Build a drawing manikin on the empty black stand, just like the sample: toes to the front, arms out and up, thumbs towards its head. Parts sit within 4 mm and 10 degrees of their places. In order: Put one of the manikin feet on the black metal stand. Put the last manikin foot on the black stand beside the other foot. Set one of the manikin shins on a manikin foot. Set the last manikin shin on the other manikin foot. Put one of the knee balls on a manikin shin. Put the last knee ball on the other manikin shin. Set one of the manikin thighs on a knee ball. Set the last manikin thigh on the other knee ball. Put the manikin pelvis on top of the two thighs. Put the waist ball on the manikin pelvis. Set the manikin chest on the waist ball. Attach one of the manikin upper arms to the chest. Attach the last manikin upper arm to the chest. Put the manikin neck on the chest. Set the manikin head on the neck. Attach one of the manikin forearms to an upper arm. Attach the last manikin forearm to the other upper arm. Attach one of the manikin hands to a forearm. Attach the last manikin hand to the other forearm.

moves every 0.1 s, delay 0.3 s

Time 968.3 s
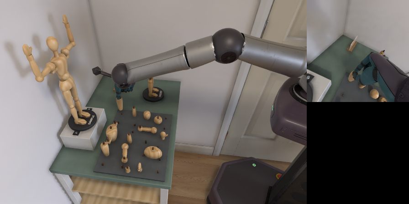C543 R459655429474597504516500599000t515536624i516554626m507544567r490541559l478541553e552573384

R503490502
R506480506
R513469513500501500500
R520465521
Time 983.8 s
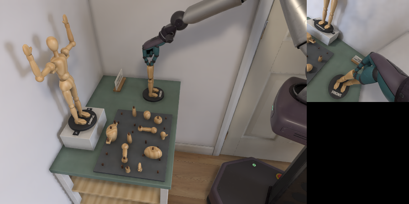C543 R495635463494600498402494518000t515539624i516556625m506544566r491541559l479540554e603544446

hold
hold
R501501500
R501504500
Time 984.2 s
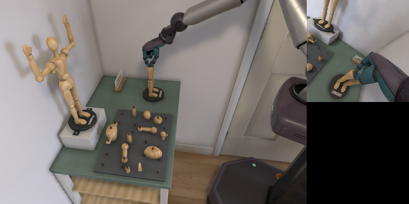C543 R495636463494600498402494518000t515539624i516556625m506544566r491541559l479540554e603544446

R501505500
R501504500500501500500t500504499r499501500
R501502499500502500500t500501500i500498500r500501500
Rt500499500i500501500r501500500
Rt500497500i499504500r500499500
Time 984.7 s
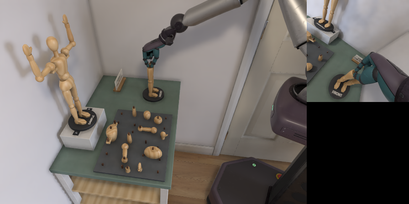C543 R495637463494600498402494518000t515539624i516556625m506544566r491541559l479540554e602545447

Rt500495500i499505500
Rt500493500i499506500m500499503r499500502l500500502
R501499500t501493500i500503500m500498504r500499503l500499504
Rt501494500m500498504l500499504
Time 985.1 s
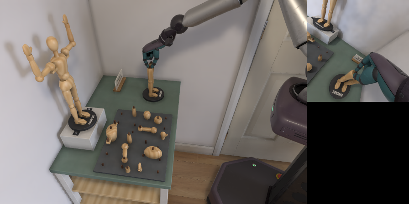C543 R495638463494600498402494520000t515537624i516558625m506544566r491541560l479540554e602544446

Rm500500502r500499503l500499503
Rt500501500m500500502
Rr500500502l500500501
Rm500500502
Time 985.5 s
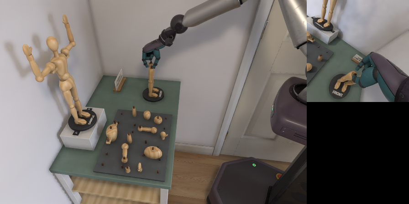C543 R495638463494600498402494520008t516529624i516562626m506542571r490540563l479539558e602544446

Rm500501502r500501501
Rr500501501
Rm500501501
R501495500m500501501
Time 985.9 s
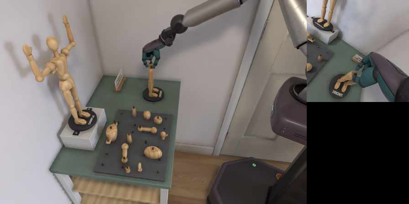C543 R495638463494600498402494520007t516530624i516562626m506542573r490539565l478539559e602544446

R501491500
R501486500
R501483497
R501483485
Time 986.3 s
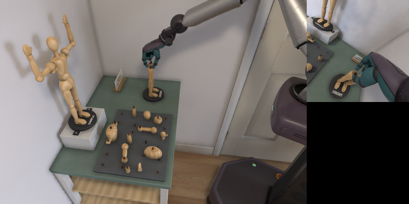C543 R495637463494600498402494520008t516530624i516562626m506543574r490540566l478539559e602544446

R501486470
R501494454
R502502444501500499500
R502508438
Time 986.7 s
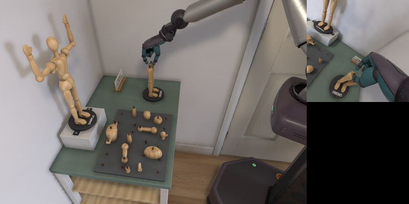C543 R495631460494600498402494520008t516530624i516562626m506544574r490540566l478539559e603541444

R501511437500500498500
R502513437
R502515438
R502516438501500499500
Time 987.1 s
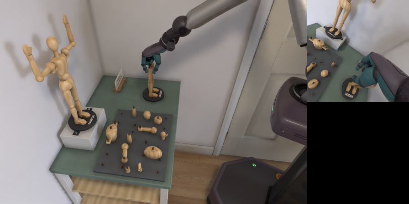C543 R495632440495600499402495520008t516530624i516562626m506544574r490540566l478539559e599532431

R502518438
R502519439501500499500
R502521440500500499500
R502522440500500499500
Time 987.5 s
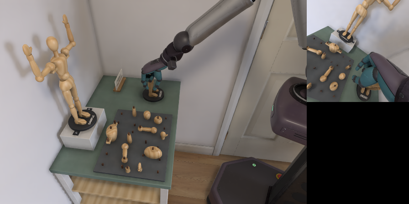C543 R495638417496600499402497520008t516530624i516562626m506544574r490540566l478539559e590527412

R502524441500500499500
R502527441501500499500
R502529444501500499500
R502531450
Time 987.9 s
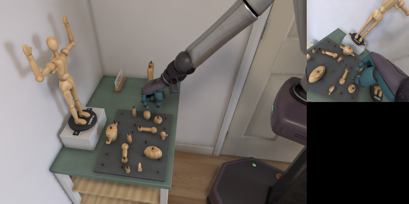C543 R496646395498600499402498520008t516530624i516562626m506544574r490540566l478539559e582527388

R502532459500500499500
R502529472
R501523484
R501514494
